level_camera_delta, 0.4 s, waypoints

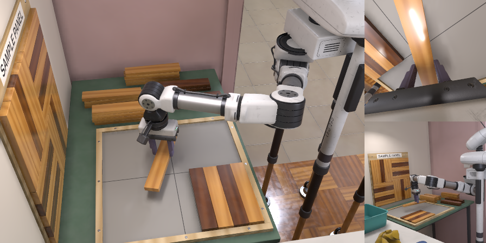R -59 891 860, 10 99 2, -97 10 22, 44. Base. Camera 977, 0 67 75, 100 0 0

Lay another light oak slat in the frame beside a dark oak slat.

R547509410496465497491 B500500500
